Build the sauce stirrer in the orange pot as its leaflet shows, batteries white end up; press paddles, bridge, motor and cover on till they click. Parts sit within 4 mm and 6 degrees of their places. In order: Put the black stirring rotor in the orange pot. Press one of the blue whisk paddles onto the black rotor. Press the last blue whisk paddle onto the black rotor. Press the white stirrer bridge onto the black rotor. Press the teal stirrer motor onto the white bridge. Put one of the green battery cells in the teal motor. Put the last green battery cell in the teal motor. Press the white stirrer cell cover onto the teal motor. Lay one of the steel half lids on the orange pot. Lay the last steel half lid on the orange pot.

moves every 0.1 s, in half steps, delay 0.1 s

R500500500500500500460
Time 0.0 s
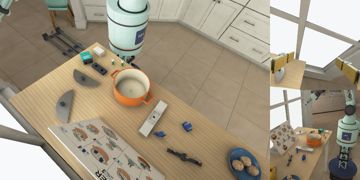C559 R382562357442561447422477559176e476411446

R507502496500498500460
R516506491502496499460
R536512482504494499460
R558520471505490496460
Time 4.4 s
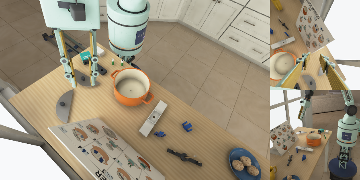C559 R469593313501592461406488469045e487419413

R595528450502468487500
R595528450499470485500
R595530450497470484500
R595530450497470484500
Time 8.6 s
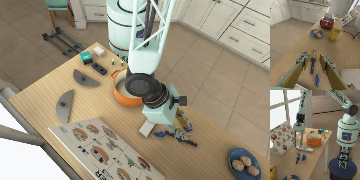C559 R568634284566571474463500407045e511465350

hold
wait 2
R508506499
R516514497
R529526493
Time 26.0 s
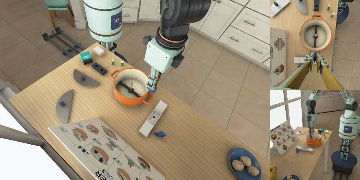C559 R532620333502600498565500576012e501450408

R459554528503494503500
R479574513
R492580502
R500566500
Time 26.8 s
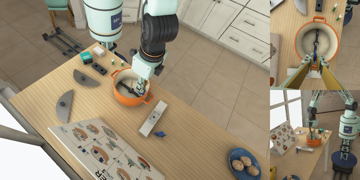C559 R524641338501600500562500579012e500458400

hold
hold
hold
R494502502496498493500
R491506505492498488500
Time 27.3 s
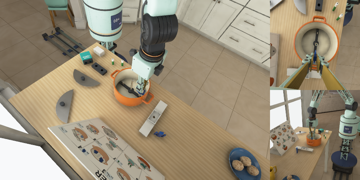C559 R524641338501600499562500579012e501458400

R490508508488500483500
R491508505488500483500
R490506503492500488500
R494506502496500493500
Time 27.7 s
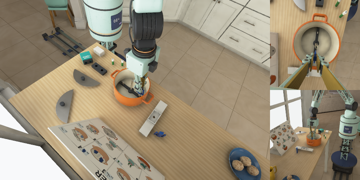C559 R522643339511599492561500579012e496456400

R498506501497500497500
hold
R500502500
R504500499503500501500
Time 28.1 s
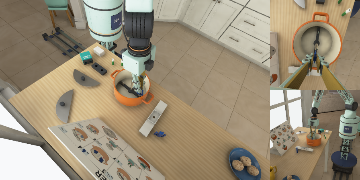C559 R521644339514598489561500579012e494455400

R507502496506500506500
R509500495510500511500
R508502493512500517500
R508502493512500517500
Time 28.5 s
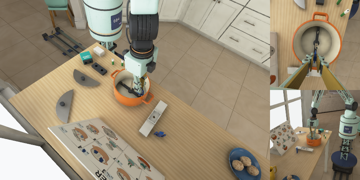C559 R523644339510599493561499579012e496457399

R504504494509500514500
R501508497503500510500
R500508500
R503508501
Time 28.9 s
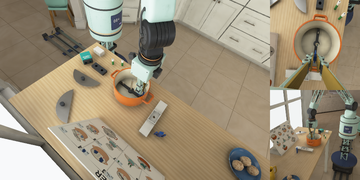C559 R524645338500600500561500579012e502461397

hold
R500502500
hold
hold
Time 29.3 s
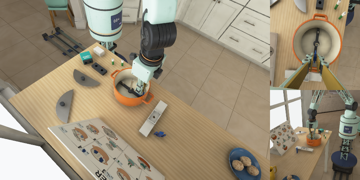C559 R524646338500600500561500579012e502461397

R500508500
R500516500
R500520500
R500518500
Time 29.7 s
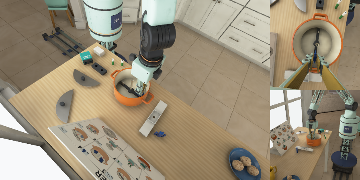C559 R524648338500600500561500579012e502463396

R500514500
R500514500
R500516500
R500522500
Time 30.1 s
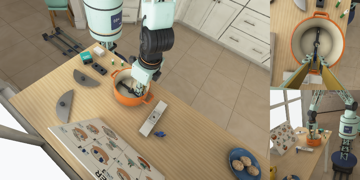C559 R524650338500600500561500579012e503464395

R500522500
R501524502
hold
hold
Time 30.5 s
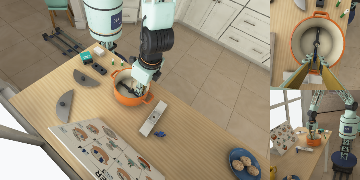C559 R524650338500600499561500579012e503465394

R498516501
R498508501
R498504501
R501500502500500500514
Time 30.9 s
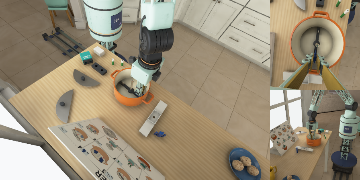C559 R524650338500600500561500579012e502464395

hold
hold
R500500500
hold
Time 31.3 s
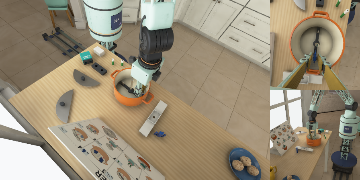C559 R524650338500600500561500579026e503464395

hold
R500488500
R500474500
R500448500
R501432497502500499512
R506422485502498499500
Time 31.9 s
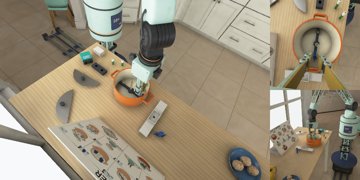C559 R524645338501600499561500579026e501460398

R513428470501494502500
R526444443501488502500
R537462420503484501500
R543480406502482499500
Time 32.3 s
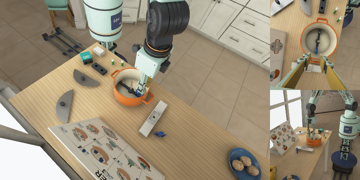C559 R528628330500600499556500583038e501456402

R546490403500482500500
R547494400497480499500
R547502398497480499500
R547508400497480499500
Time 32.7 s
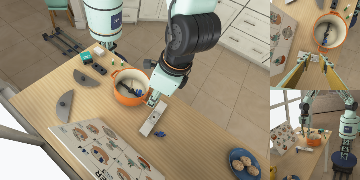C559 R537626309500600502544499590038e505468392

R548514402496482499500
R543524408495482497500
R536538419495484497500
R526550443495490497500
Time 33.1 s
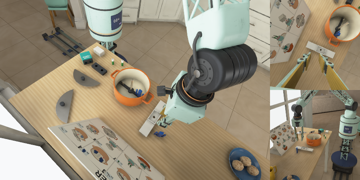C559 R546628292499600502533498594038e509482384

R517554469
R508542487493498498500
R503526495
R500514500
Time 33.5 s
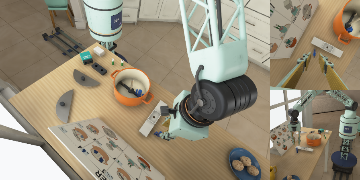C559 R549637284499600502528499596038e512494378

R500506500
hold
hold
hold
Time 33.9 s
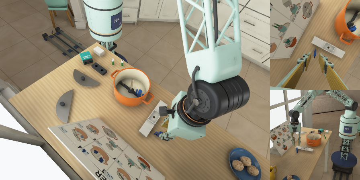C559 R550639284500600500528500596038e512493378

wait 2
R499512498
R499524498502498499500
R500542500
R500552500500498500500
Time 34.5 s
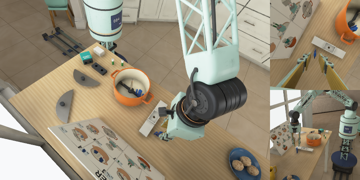C559 R549641284500600500527500596038e512495377

R500552500
R500546500
R500528500
R500516500
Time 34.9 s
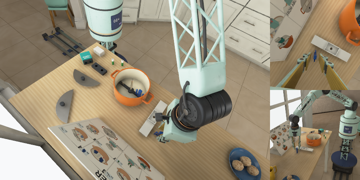C559 R549652284500600501527499596038e514501374

R500508500
hold
hold
R500500500500500500462
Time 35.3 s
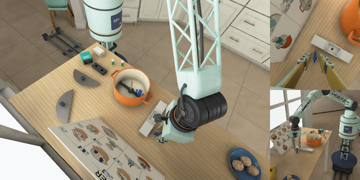C559 R549654284500600500527500596038e514502374

hold
hold
hold
hold
hold
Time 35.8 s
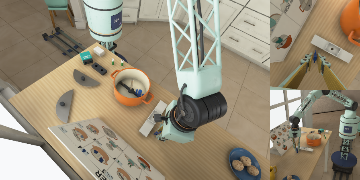C559 R549654284500600500527500596014e514502374

hold
hold
R500488500
R500472500
R496446506500502500500
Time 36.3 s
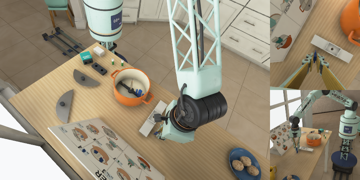C559 R549654284500600500527500596012e514502374

R489428516
R476416535502506499500
R463420554503510501500
R454432570503512501500
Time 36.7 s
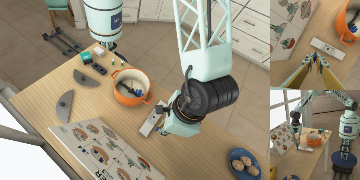C559 R547640287501600499529501596012e511489379

R447442576503512501500
R443452582505514503500
R441460585507514502500
R440468587507514502500
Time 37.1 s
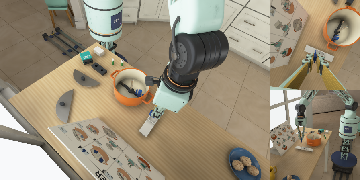C559 R535626305501600498539502592012e502464394

R439470590505514503500
R439474590505514503500
R439478590505514503500
R439486590505514503500
